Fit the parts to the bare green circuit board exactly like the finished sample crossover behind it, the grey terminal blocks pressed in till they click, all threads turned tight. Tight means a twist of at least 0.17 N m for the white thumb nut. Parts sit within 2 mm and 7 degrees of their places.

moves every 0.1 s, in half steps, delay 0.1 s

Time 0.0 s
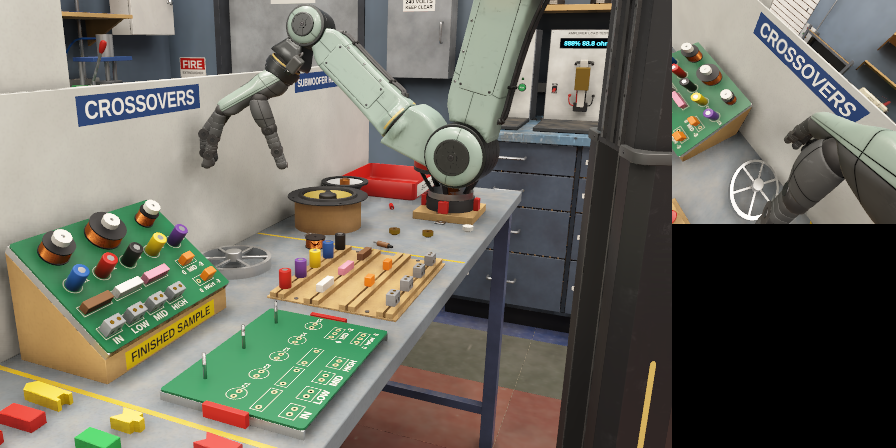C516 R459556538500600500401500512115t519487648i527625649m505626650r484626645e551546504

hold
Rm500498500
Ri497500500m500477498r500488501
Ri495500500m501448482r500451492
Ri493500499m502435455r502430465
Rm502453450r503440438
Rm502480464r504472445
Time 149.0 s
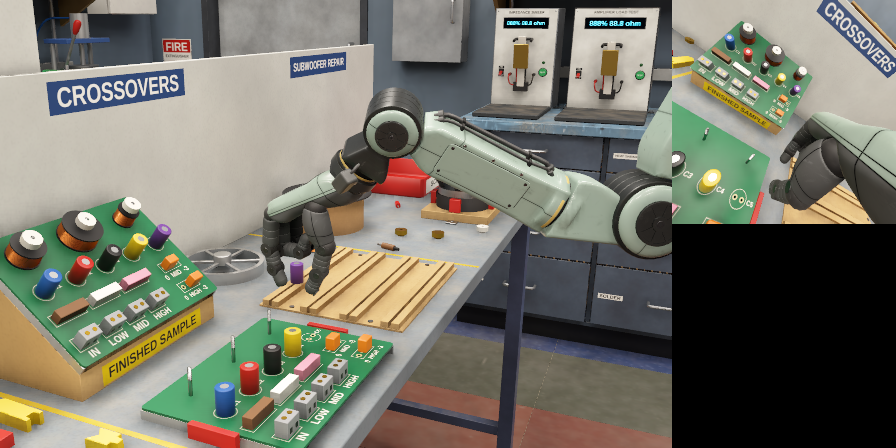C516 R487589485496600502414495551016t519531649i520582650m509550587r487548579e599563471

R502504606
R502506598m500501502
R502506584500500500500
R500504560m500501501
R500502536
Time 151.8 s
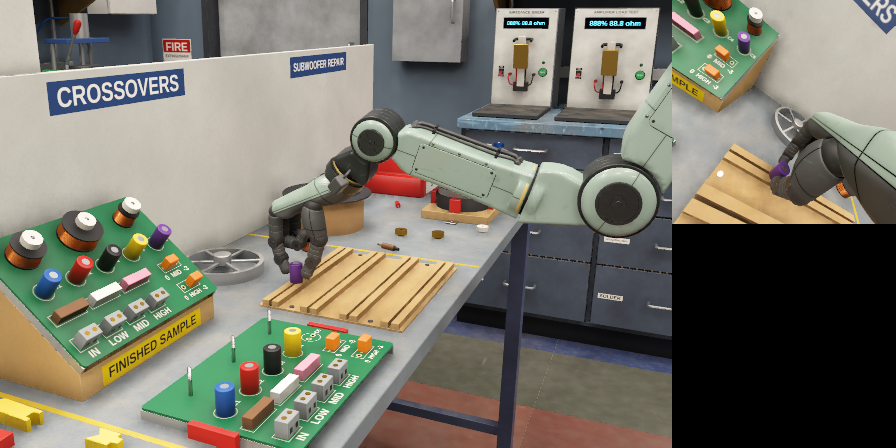C516 R485600524495600503413494549008t519537649i521576651m508552589r487548579e596560485

Rt501507497i501490497m500500497r500501497
Rt502514495i503485494m500500496r500500496
R500498500t502516495i502486495
R500488500t502517496i502486496m500500496r500500497
R500472500t502516496m500500496r500500497
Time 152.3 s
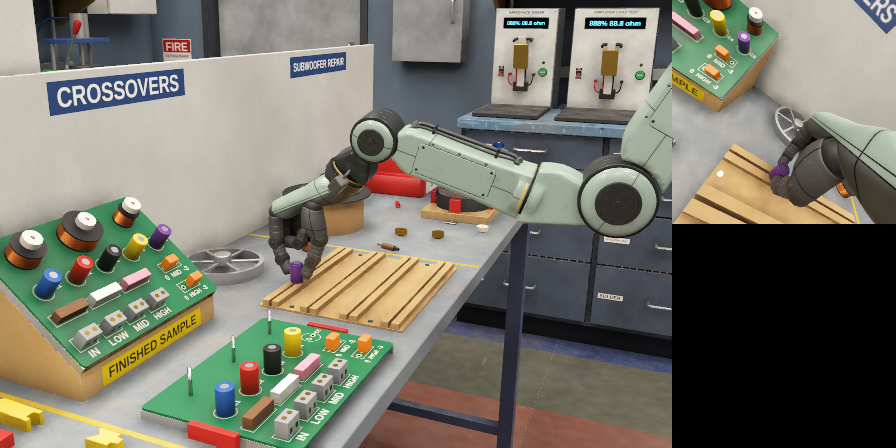C516 R485600524495600503413495549006t519537648i522572650m508552586r487548576e596560485

R500452498m500500496r500500497
R502436492m500500496r500501497
R504448468m500500496r500501497
R508470440498502500500
R512488416m500500497r500501497
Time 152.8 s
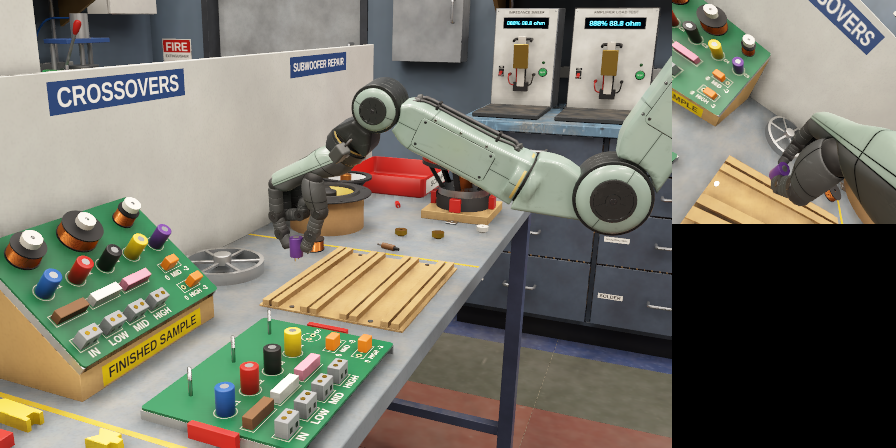C516 R485587521495600503413494549006t519538648i521573650m508553580r487549571e595560484

R514496402500502498500
R514500396m500501498r500501498
R514500396500502500500r500502498
R514502398
R514502398498502500500
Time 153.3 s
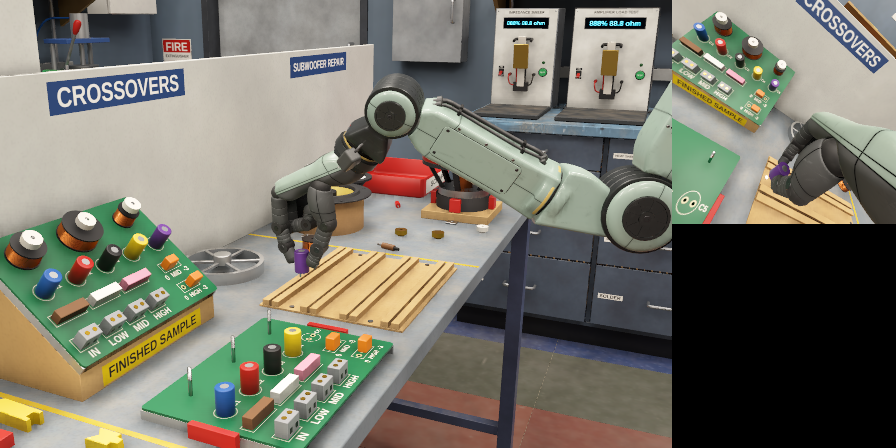C516 R489586494495600503414494551007t519538648i521573650m508553577r487551568e599563474

R512504404498502498500
R510512418
R508532448
R504548476500500500500
R502546492
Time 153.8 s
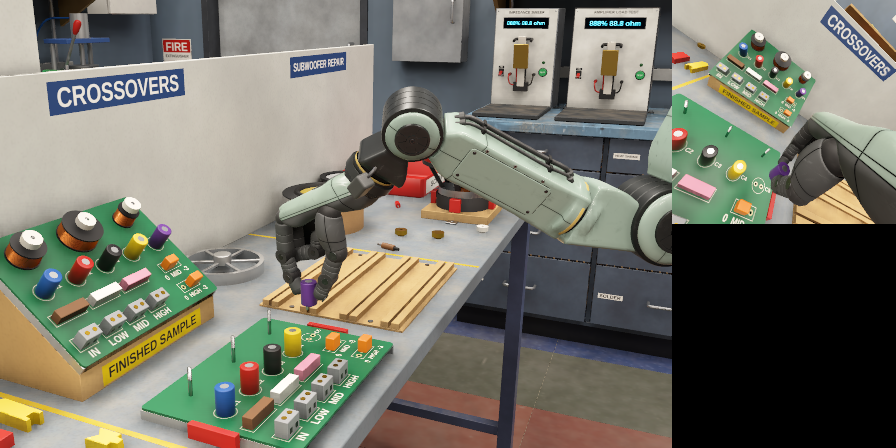C516 R492589471495600503415494552007t519538648i521573650m508554576r487552567e603564467

R500532498
R500516500
hold
hold
hold
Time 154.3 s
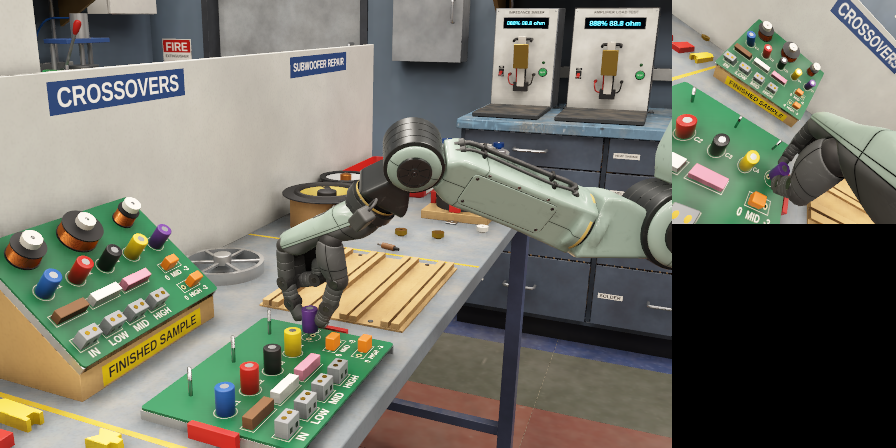C516 R492597470495600503415494552007t519538648i521573650m508554576r487552567e605565467

R500500500
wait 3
R502500500
R502502500500500502500
R502506500
R500508500
R500510500
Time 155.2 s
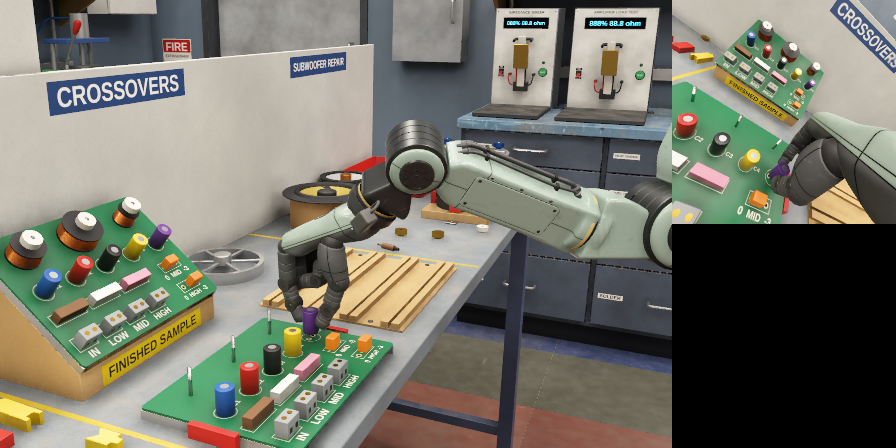C516 R492597470495600503415494552007t519538648i521573650m508554576r487552567e606565467

R500510500
R500506500
hold
hold
Rt501508498i501492498
R500498500t500499500i500499500
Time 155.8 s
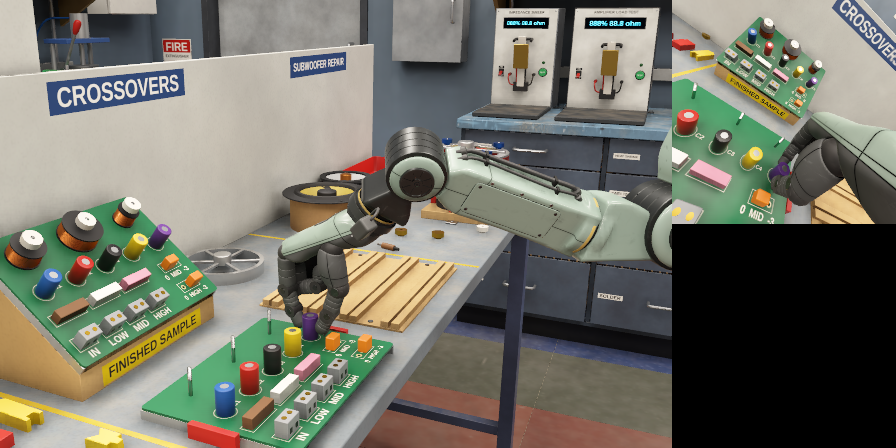C516 R492599470494600503415494552007t519538648i521573650m508554576r487552567e606565467

Ri500501500
R500496500
Rt501500500i500501500
R500496500t500499500i500501500
R500490500t500495500i499505500m500500501r500500501
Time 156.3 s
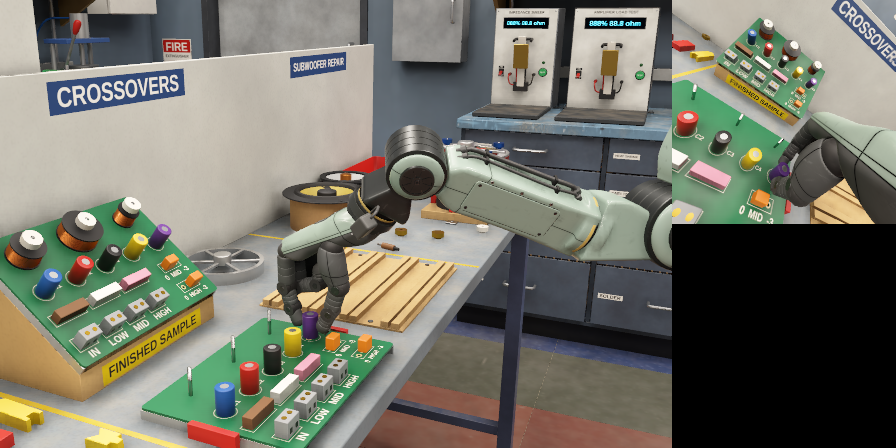C516 R492599470494600503415494552010t519536649i521575651m508554576r487552567e606565467

R500480500t500494500i499507499m500499506r500498505
R500460500t500497500i499505499m500499505r500498506
R500444500i500502500m500499509r500499506
R500450500t500502500r500499507
R500468500i500499500m500500506r500499506
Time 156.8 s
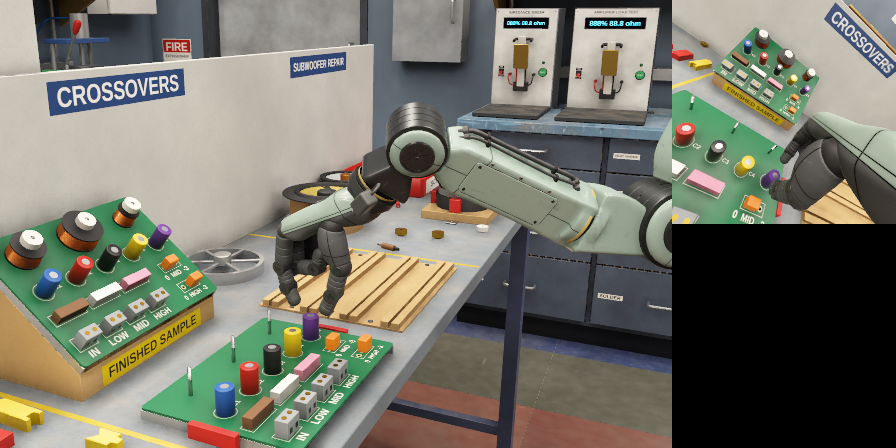C516 R492590470494600503415493552017t519531649i520581650m508552583r487550573e604564466

R500484500r500498505
Rm500501502
hold
Rm500500501
hold
Rt500495501i500507502m499500506
Rt500482503i501519503m498506527
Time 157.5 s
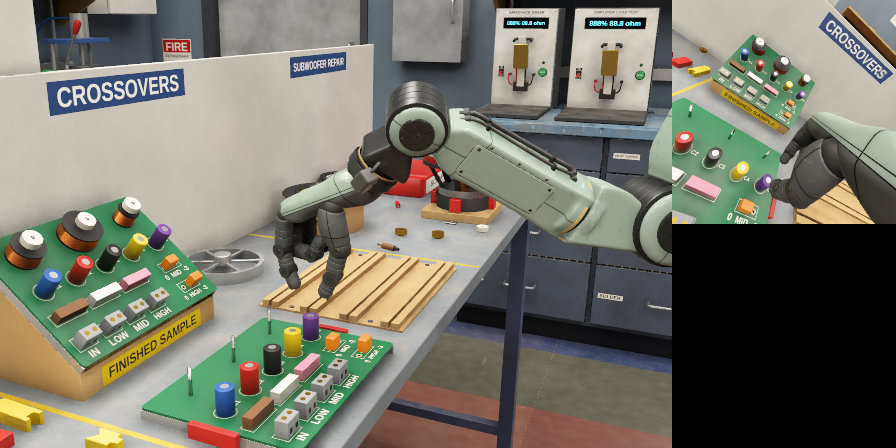C516 R492586470494600503415494552015t519532649i520581650m508552589r487548580e602564466

Rt500466501i504531501m498533551
Rt500462498i508531499m500561552
Rt501472496i505523497m502564531
Ri506514497
Rm501519500
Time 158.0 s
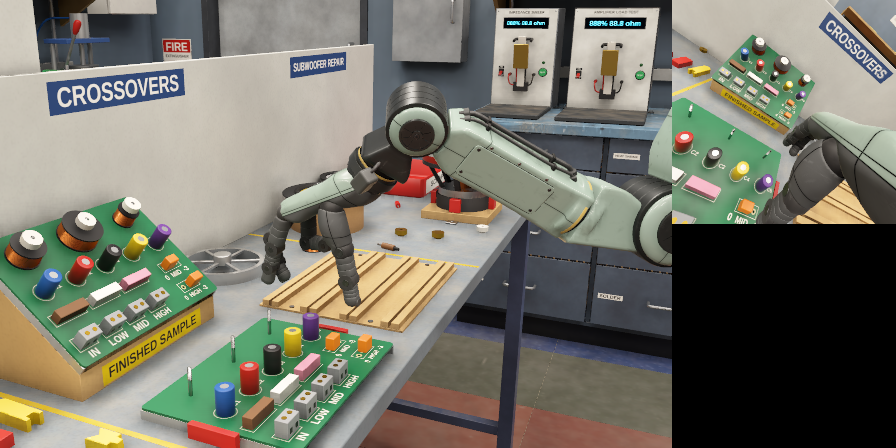C516 R492586470494600503415494552109t520490648i527621651m508614650r487548580e602564466

Ri503503499
hold
R500498502t500501500i501499500m500498500
R500498512500504500500t499505501i500496500m500494500
R498500526500508500500t499508501i500493500m500490500
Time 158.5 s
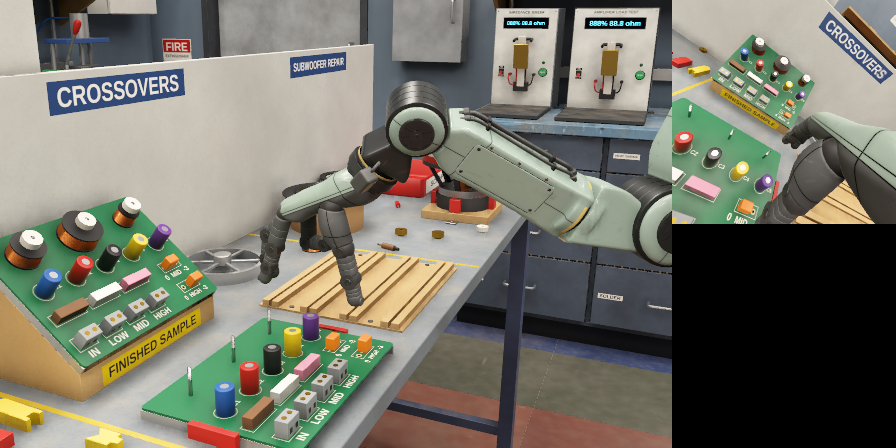C516 R492586471494600503415494552115t520488648i531620651m508624650r487548580e602564466

R496500550500514500500t500510501i500494499m500489500
R496500574500520500500t500510500m500489500
R494500590500524500500t500510500i500495499m500489500
R494500598498526500500t500511500i500493499m500489500
R494500602498528500500t500511500i500491499m500489500
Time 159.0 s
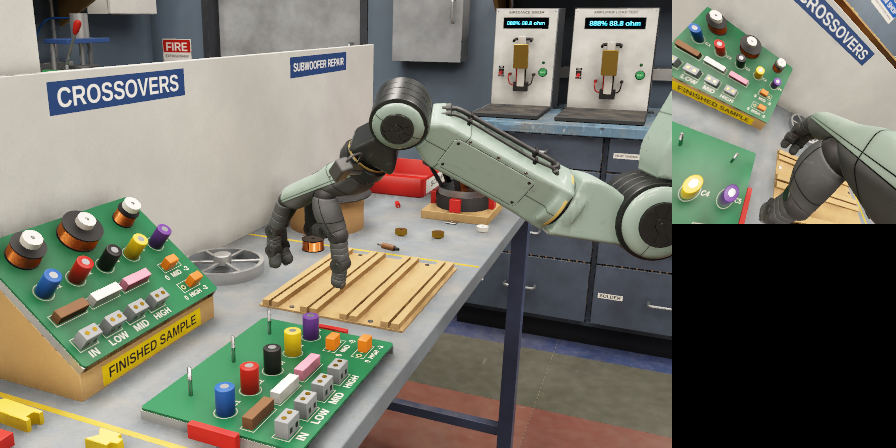C516 R491586489495600503425494566086t520503649i530610650m508607650r487548580e600563470

R492500602500528500500t500511500i500490500m500489500
R492500600500528498500t500510500i500490500m500494500
R494498600500528498500t500509500i500490500m500495500
R494498602502528500500t500503500i500495500m500496500
R494500602502528500500t500502500i500496500
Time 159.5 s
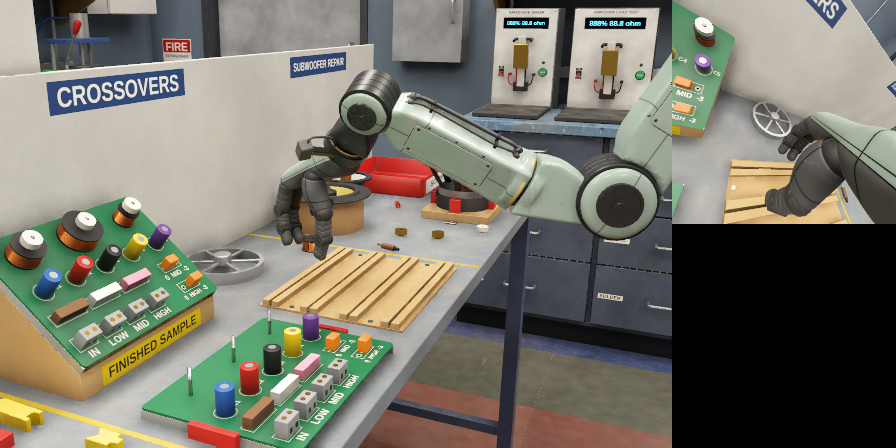C516 R489586517497600503445496584056t520519649i530594650m508594650r487548580e592559478

R494500602500528500500i500499500m500499500
R492498602500528500500t500506499i500496499m500497499r500501498
R492498602500528500500t500501500i500499500m500499500r500501500
R492498600500528500500r500500501
R494500600500528500500
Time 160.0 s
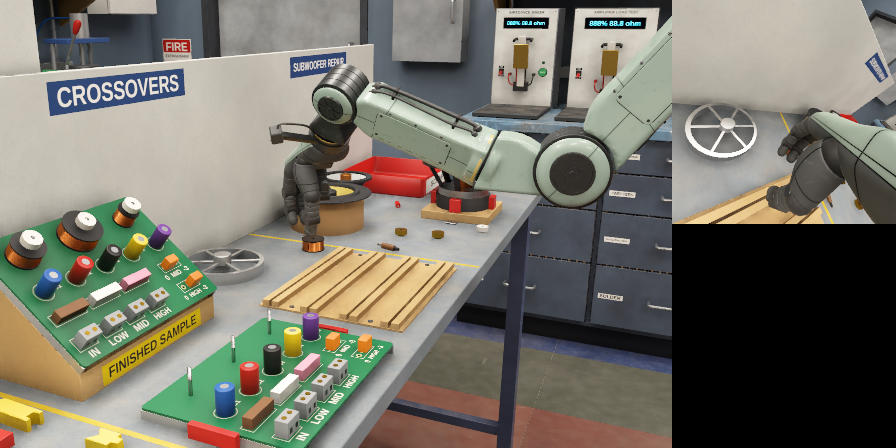C516 R487586545499600502470498595050t520522649i530591650m508591649r487549579e582551489

R494502598502526500500m500501500
R494518584502522500500
R496534564500516500500
R498534538500508500500
R498526516
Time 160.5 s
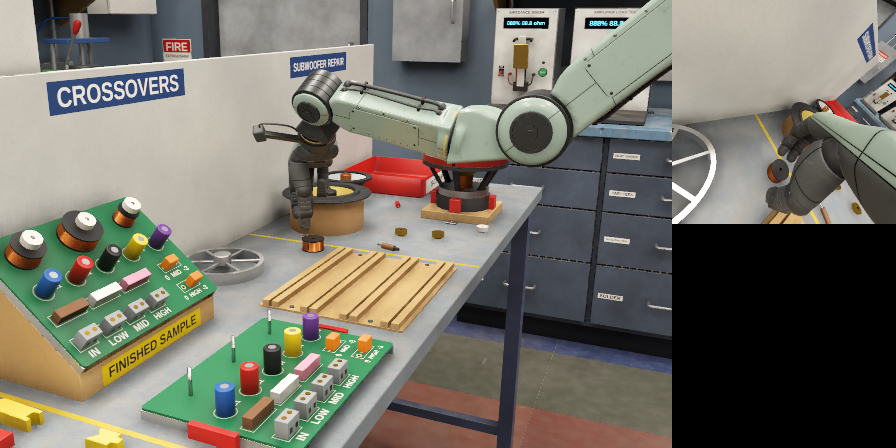C516 R486591568500600501490499599052t520521649i530591650m508592650r487548580e572540501

R498516502
hold
hold
hold
hold
R506502506
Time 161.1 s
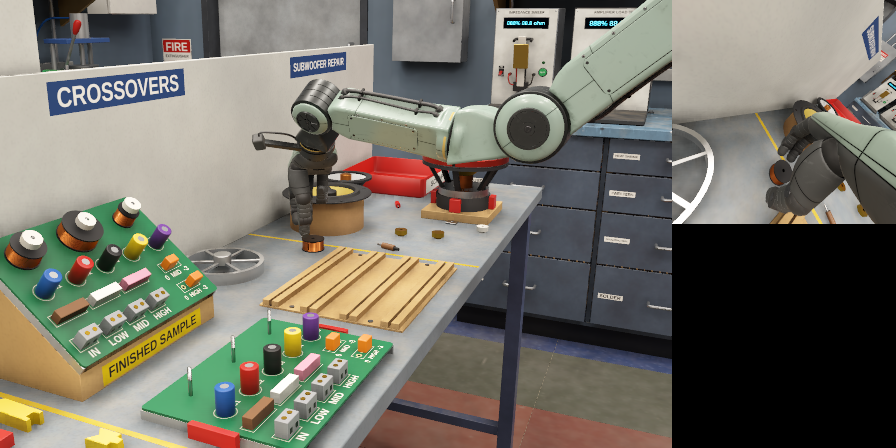C516 R486594569500600502490498599052t520521649i530591650m508592650r487548580e571539502

R510506516
R516516528500502500500
R518524532t500501500m500499500
R516530524
R508534512
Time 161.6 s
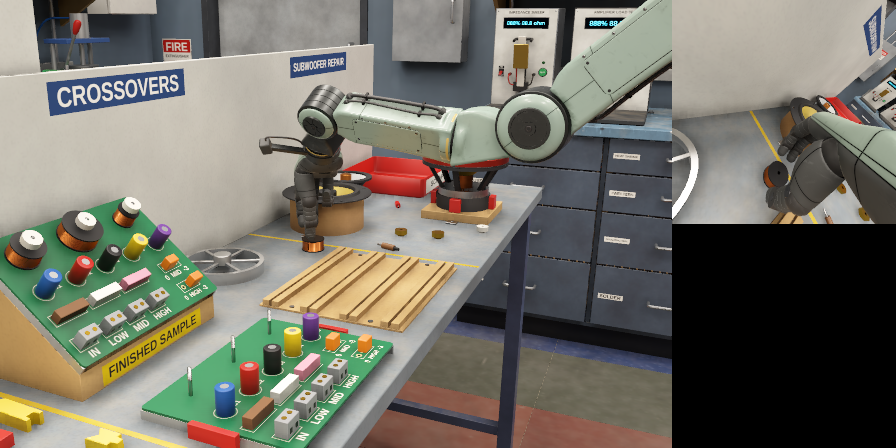C516 R489597574500600502491498600052t520521649i530591650m508592650r487548580e573539504

R502530504
R500522500502500500500
R500512500
hold
hold
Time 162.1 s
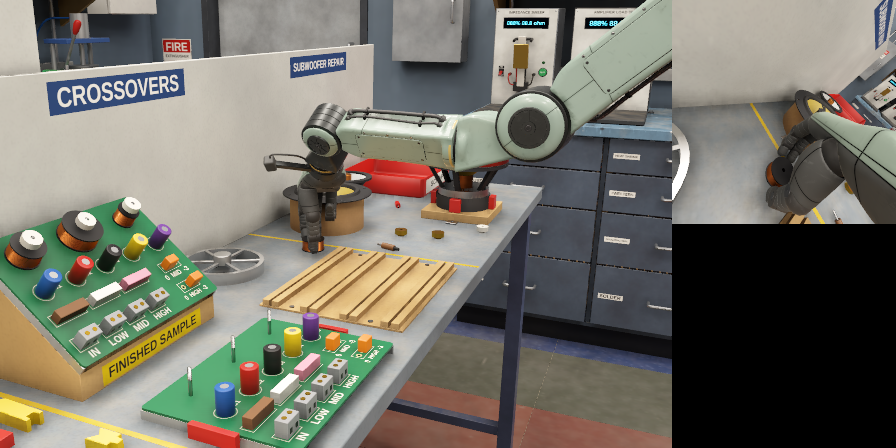C516 R490604576500600502491498600051t520521649i530591650m508591650r487548580e573539505

hold
Rt500504500i500497500m500497500
Rt500507500i500493500m500493500
Rt500510500i500490500m500490500
Rt500511500i500489500m500489500
Rt500502499i500500499m500500499r500500499
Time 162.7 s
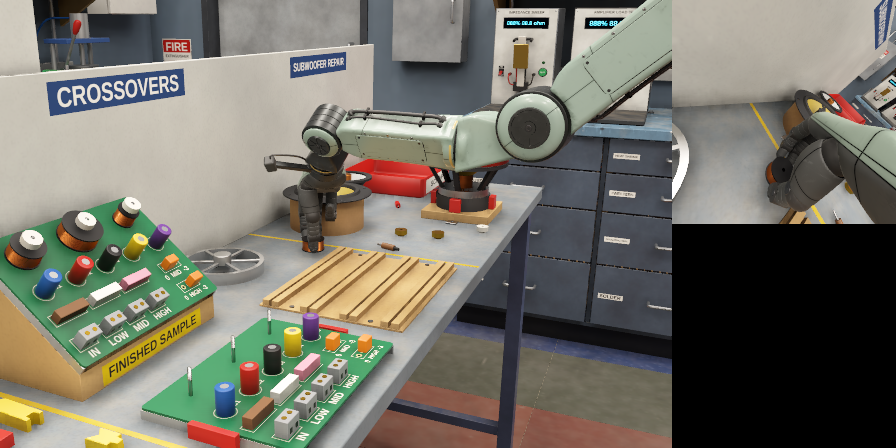C516 R490604576500600503491497600038t520527649i530584650m508584650r487548580e573539505

Rt501511497i500498499m500498498r500500497
Rt502519495i499495498m500495497r500500496
Rt501519495i499492498m500492497
R500492500t501519495i499489498m500489497r500500496
R500484500
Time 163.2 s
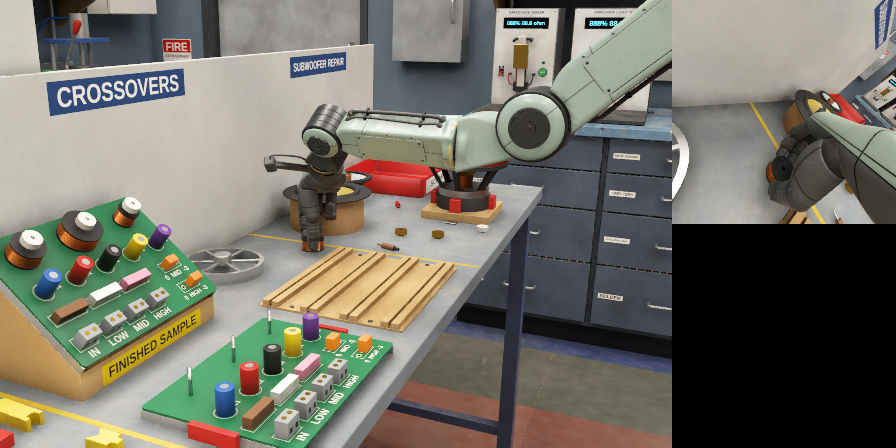C516 R490604576500600503491497600036t520530648i531585650m508585649r487548576e573539505

R500468500r500500497
R500448500r500501497
R500438488500496500500
R500442468500488500500r500501497
R500460438500476500500
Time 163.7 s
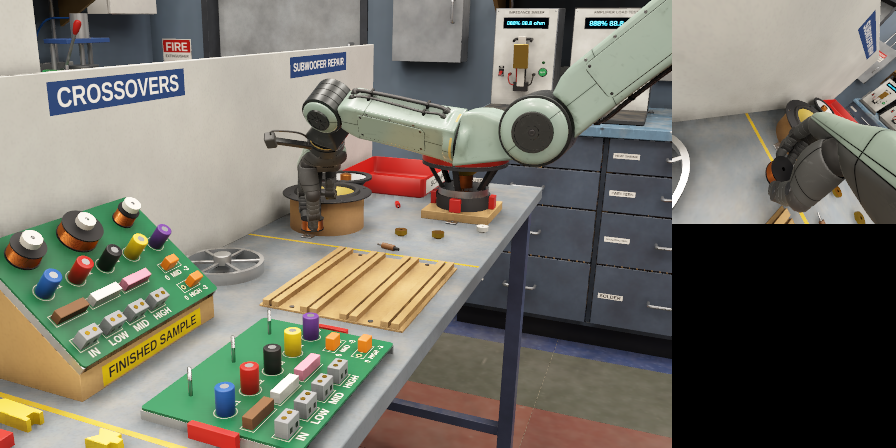C516 R490592574499600503488497599036t520529648i531584650m508584649r487549571e574540504

R500480408500464500500r500501497
R500494386498456498500
R498500372498450498500
R496502368500448500500r500502499
R496502368500448500500
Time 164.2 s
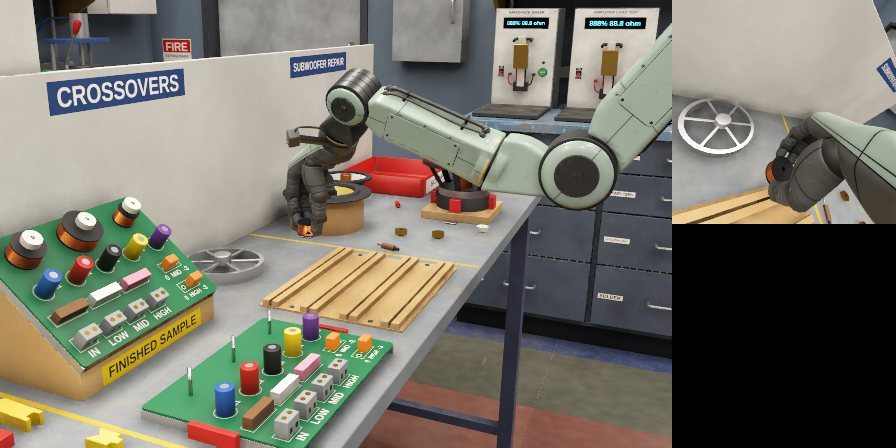C516 R489588545499600503452497587036t520529648i531584650m508584649r487550568e585553492

R494502366498448500500
R490502366498448500500
R484502368498448500500
R478500368498448498500
R472500368498446498500
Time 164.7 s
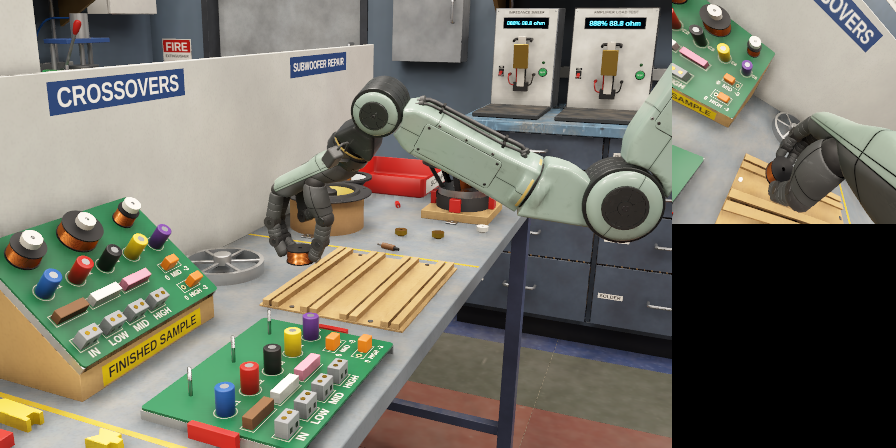C516 R487588509498600502416497554036t520529648i531584650m508584649r487552567e595560480

R466502370498446500500
R462502372498448500500
R458500372498446500500
R452500374496446500500
R448500376496448500500
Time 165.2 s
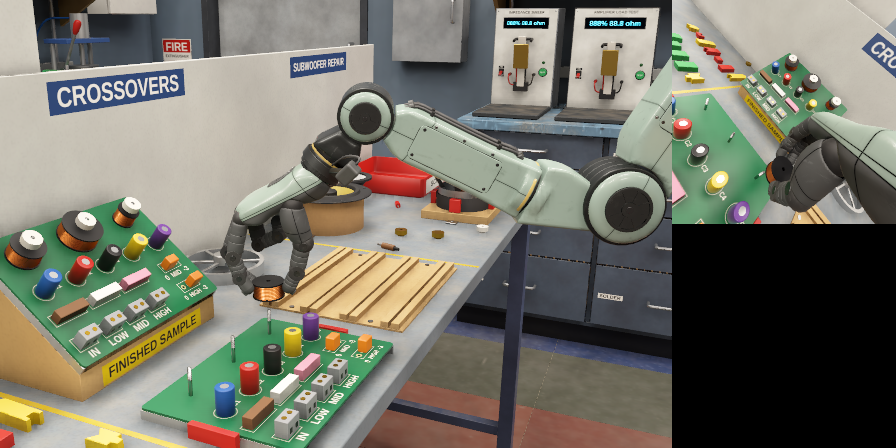C516 R477588473498600502400498506036t520529648i531584650m508584649r487552567e591559473

R446500378498448502500
R446498378498448502500
R450500386498452500500
R456500402498456500500
R468502426498466502500
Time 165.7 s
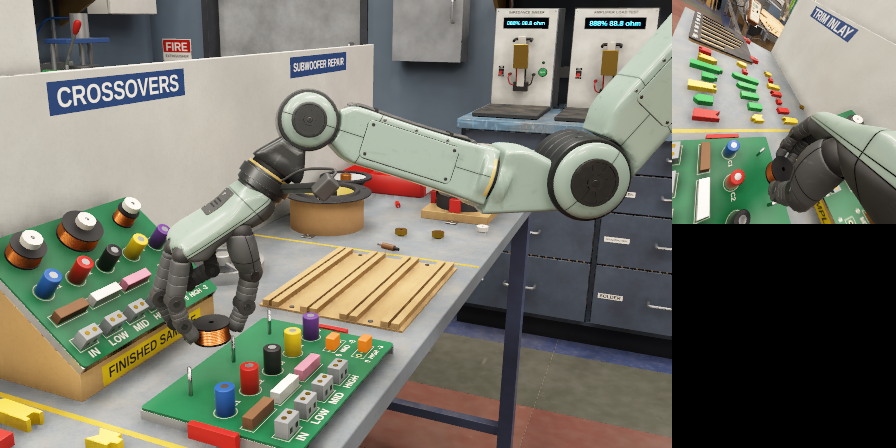C516 R463589441499600500409499460036t520529648i531584650m508584649r487552567e576549466

R480506454496484502500
R490508476
hold
R500502498500500500500
R500500500
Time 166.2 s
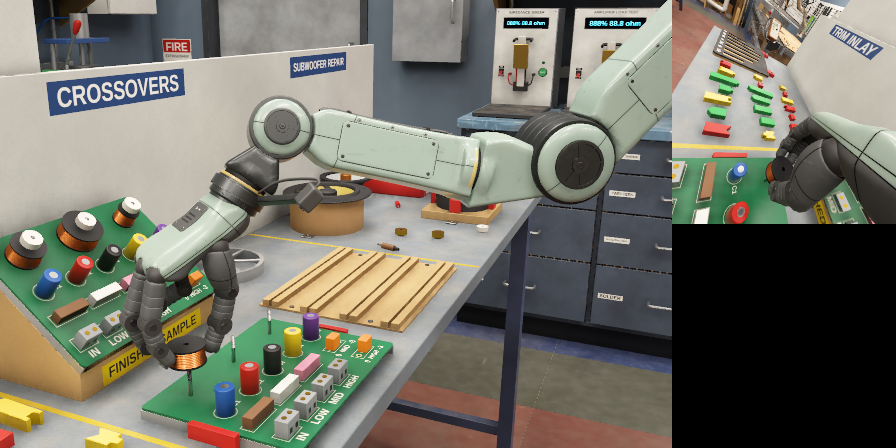C516 R459590432498600499414498450036t520529648i531584650m508584649r487552567e569543462

hold
hold
R502500500498500502500
R502502500
R502506502498500502500
R502508500
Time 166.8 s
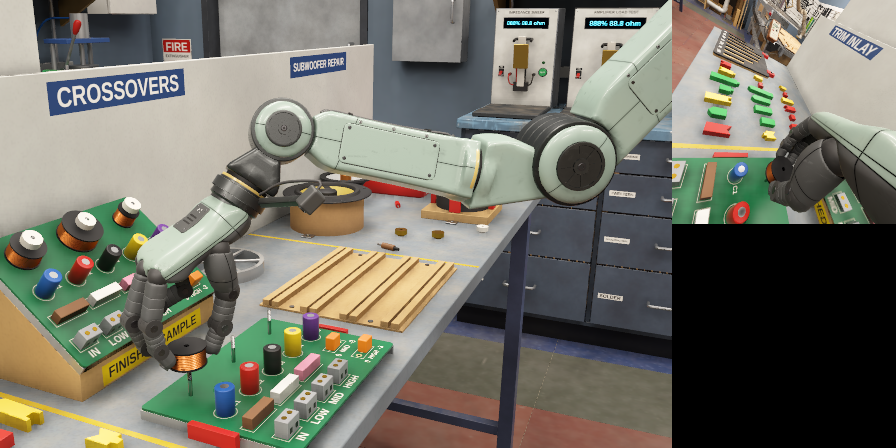C516 R460590432497600498414497450036t520529648i531584650m508584649r487552567e570543463

R502510500
R500508500
R500510500
R500510500
R500510500
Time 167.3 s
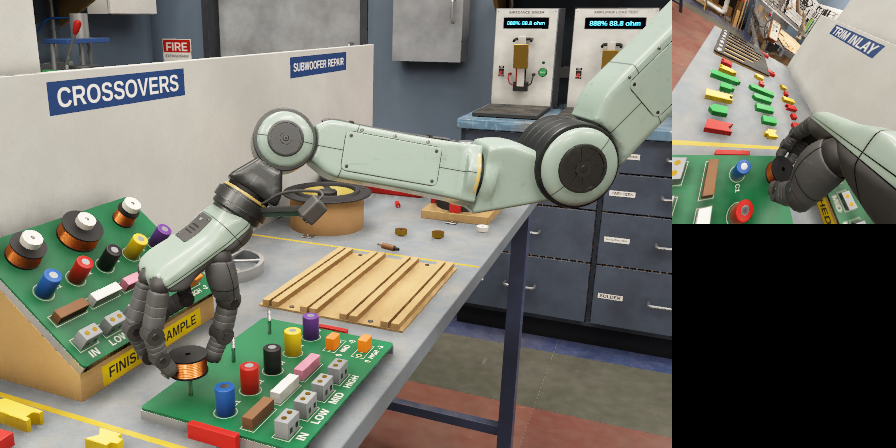C516 R460593432497600498414496450036t520529648i531584650m508584649r487552567e570544463

R500510500
R500510500t502519496
R502510500
R502512500
R502516500
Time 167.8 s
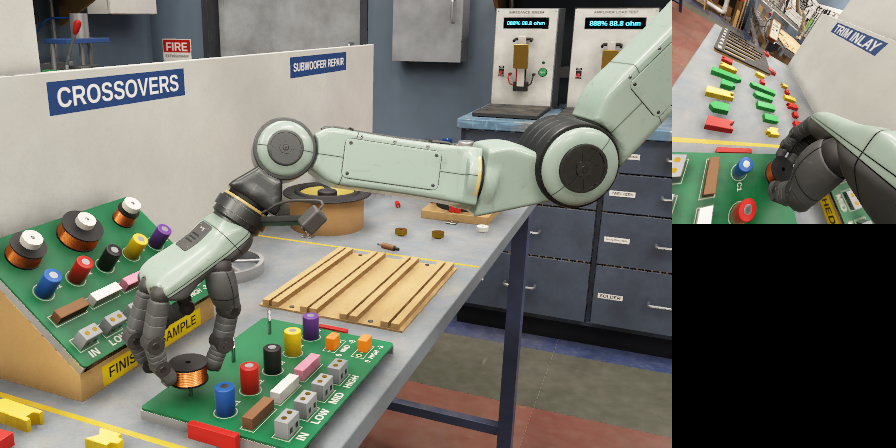C516 R460596432496600498414496450036t520529648i531584650m508584649r487552567e570544463

R500500500
hold
hold
hold
hold
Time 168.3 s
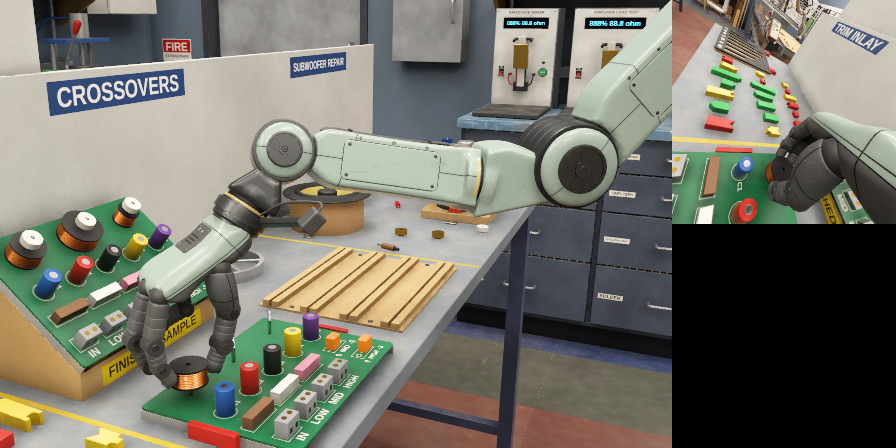C516 R459596432497600498414496450036t521529649i531584650m508583649r487552567e570544463

hold
R500502500
hold
R500502500
hold
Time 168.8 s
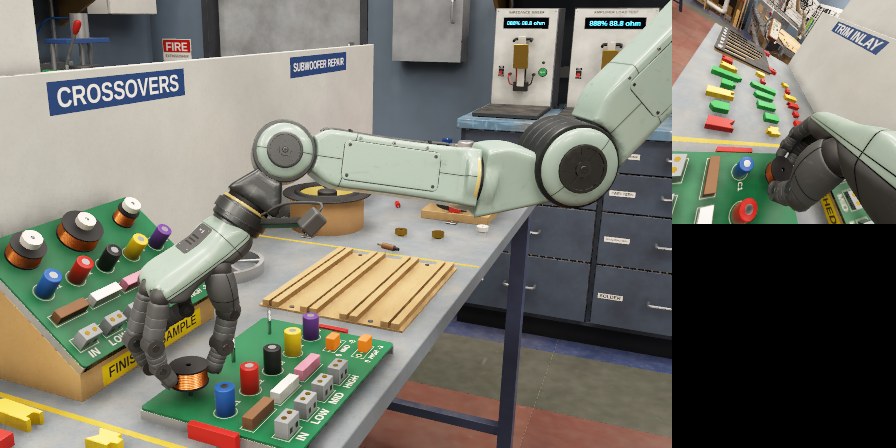C516 R460596432497600498414496450036t521529649i531584650m508583649r487552567e570544463

R502498500
hold
R502500500
R502500502
hold
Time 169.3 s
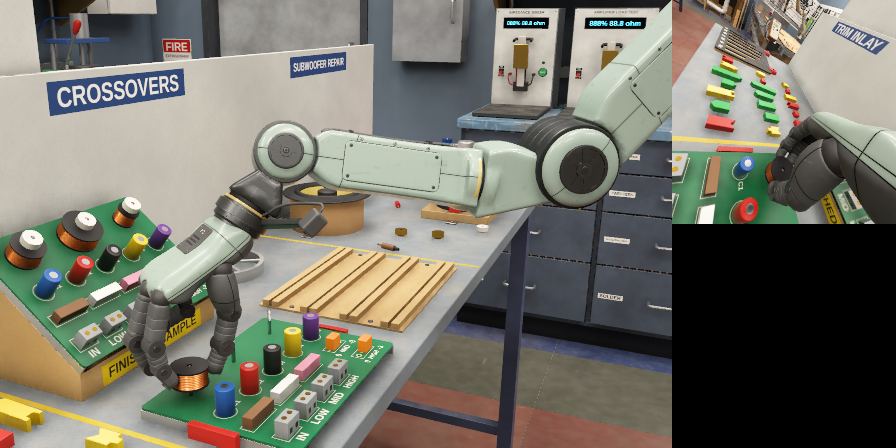C516 R460596432497600498414496450036t521529649i531584650m508583649r487552567e571544463

R498498502
hold
R500498500
hold
hold
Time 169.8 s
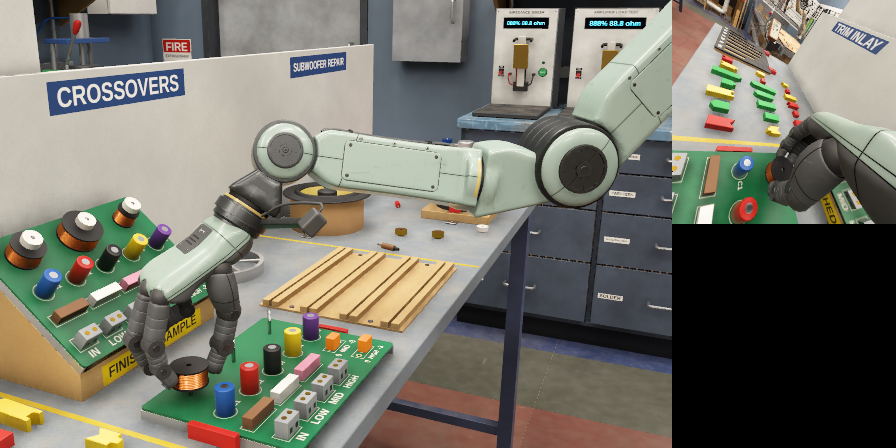C516 R460596432497600498414496450036t521529649i531584650m508583649r487552567e570544463

hold
R500500500
R500504500
R500508500
R502510500
R502508500
R500510500t500520495m500491497
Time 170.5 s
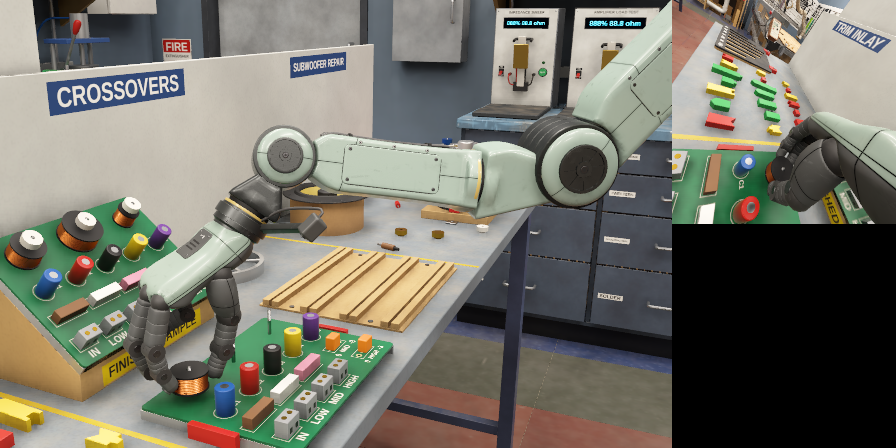C516 R460598432497600498414496450036t521529649i531584650m508583649r487552567e571544463

R500510500
R500508500
hold
hold
hold
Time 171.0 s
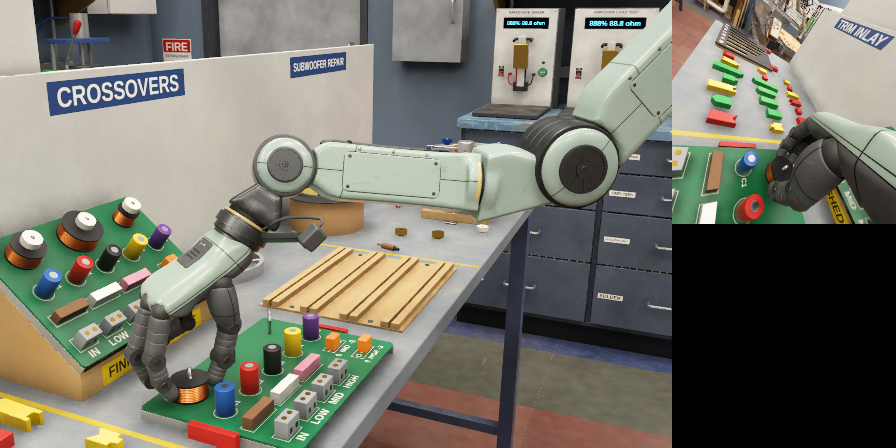C516 R460600432497600498414496450036t520529649i531584650m509583649r487552567e570544463

Rt500511498i499494499m500495499
Rt500501500i500499500m500499500
Rt500499500i500501500m500501500
hold
Rt500500499i500501500m500501500
Rt500499500i500501500
Rt500496500i500505500m500504500
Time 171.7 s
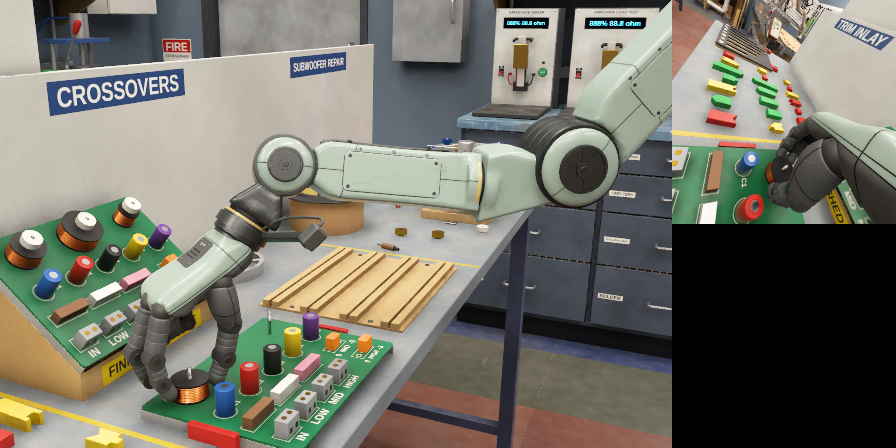C516 R460600432497600498414496450040t520527649i531585650m509585650r487552567e571544463

Rt500494500m500506500r500498505
Rt500496500m500504500r500496508
Rt500499500r500497508
R500494500r500499506
R500482500r500500504
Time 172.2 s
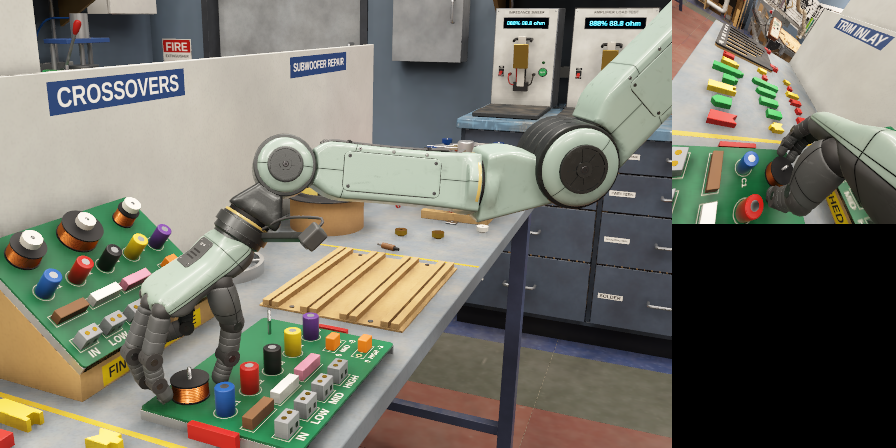C516 R460600432497600498414496450050t520521649i531590650m509590650r487549573e571544463

R502466500r500500503
R502450502
R506448510500502500500t500503500i499496500m500496500r500500501
R516464524500508498500t500505500i499494500m500495500r500500501
R530484544500518498500m500495500
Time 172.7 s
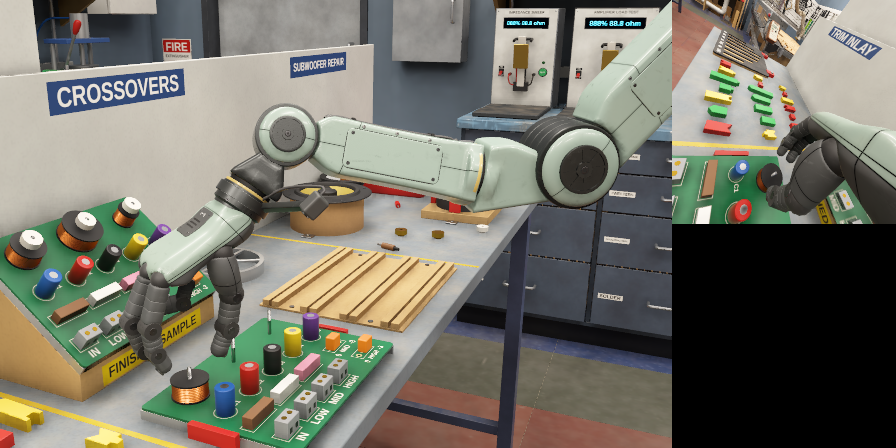C516 R460590433496600498413496450048t520523649i531590650m509590650r487549579e571545463

R544496566500534500500t499504500i500494500m500495500
R558500586500546500500t499504500m500495500
R568500602500554498500t500504500
R572500610500558498500t500502500i500498500
R572502610500560498500t501508499i500495499m499496499r500500498
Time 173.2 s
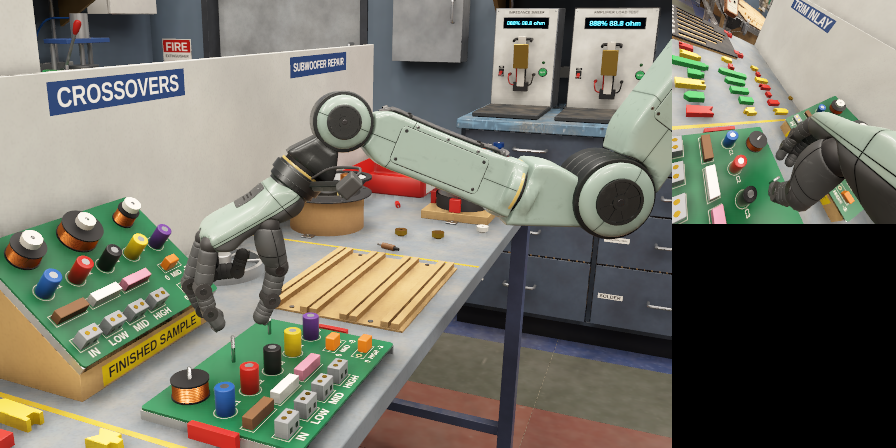C516 R473588453496600498402496482033t519529649i531581650m509581650r487549580e587556468

R574502612502560498500t500501500i500500499m499500500r500499500
R574502612502558498500i500501500m500501500r500500501
R574502612502558498500r500500501
R574502612502560498500
R572502612502560498500
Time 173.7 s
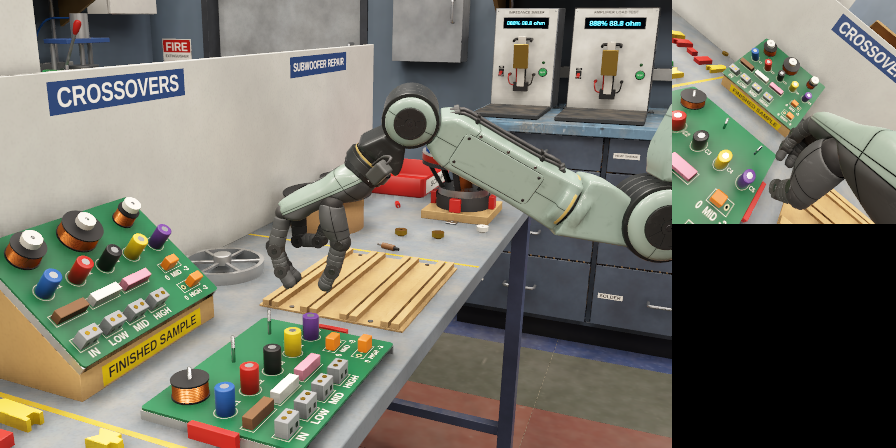C516 R493588483496600500407496537030t520532649i531581650m508581650r487548580e605565472

R572502612502558498500
R572500612502558498500
R574502612502560496500
R574502614502560496500
R572500614502560498500
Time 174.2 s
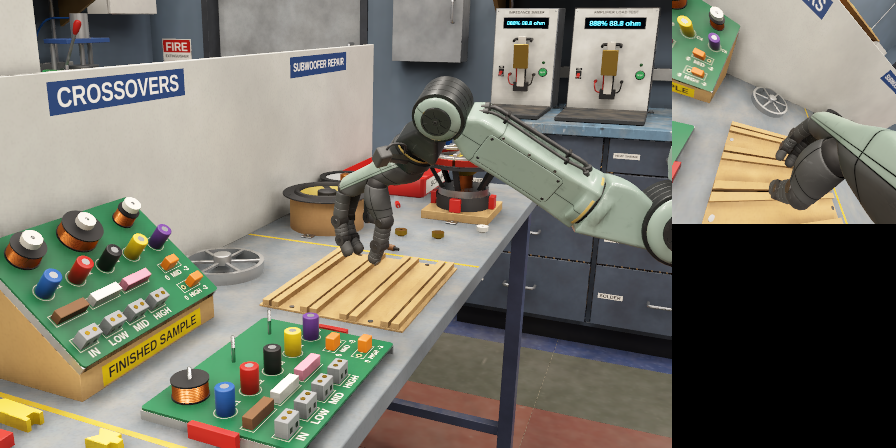C516 R514588514497600501442497581031t520531649i531581650m508581650r487548580e613567476

R572500612500558498500
R574502612500558498500
R574502614502560498500
R572500614502560498500
R572500614502558498500
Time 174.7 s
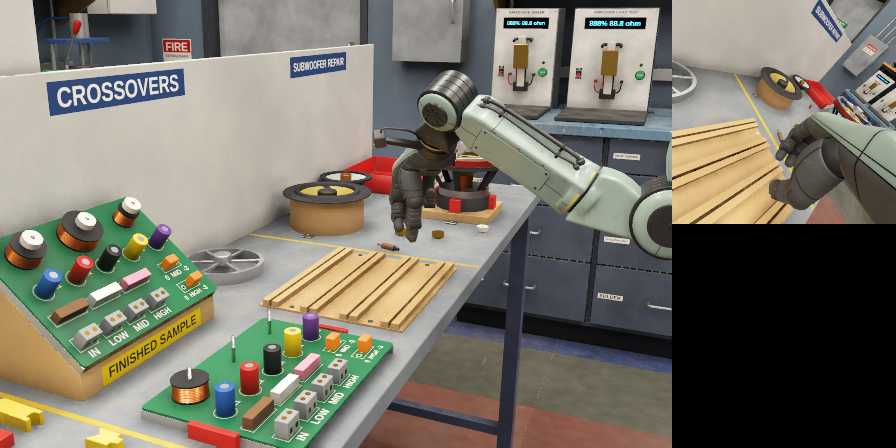C516 R532588542498600502488498599031t520531649i531581650m508581650r487548580e613567482

R572500614500558498500
R574500614500560498500
R574500614502560498500
R572500614502558496500
R572500612500558498500
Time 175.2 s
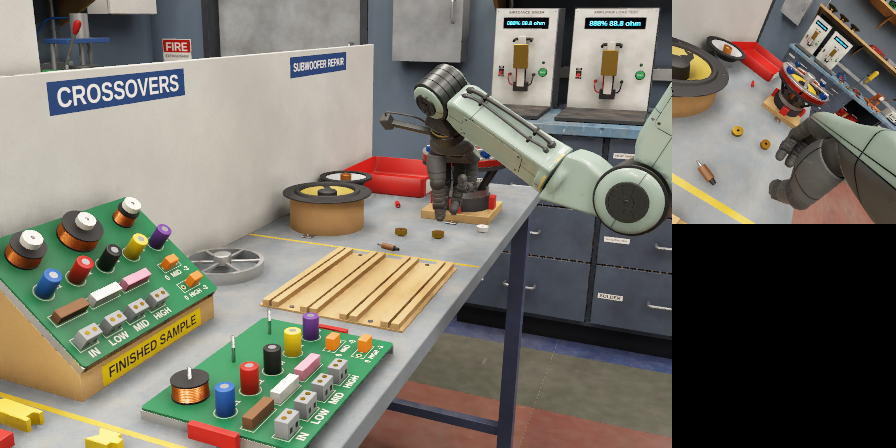C516 R554588576499600502548499588031t520531649i531581650m508581650r487548580e607562496

R566506604500554498500
R554520584502544498500
R538530558502528498500
R518530530502512498500
R506522510502504500500
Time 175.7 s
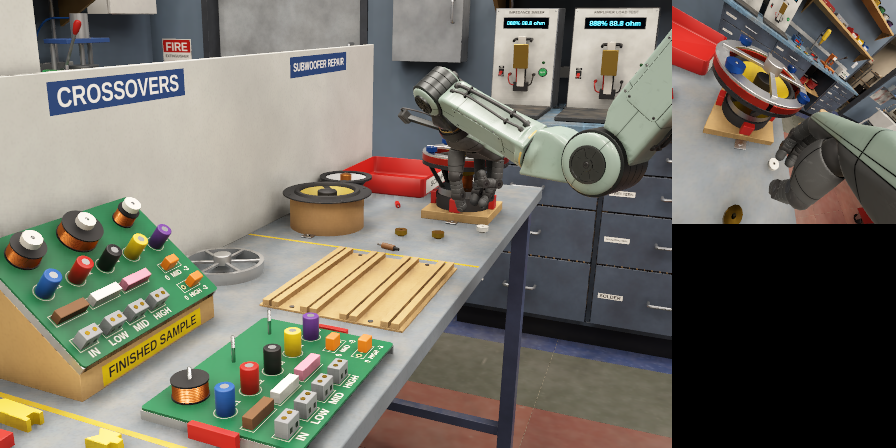C516 R570592600501600501580498559031t520531649i531581650m508581650r487548580e602553514

R502512502
hold
hold
hold
hold
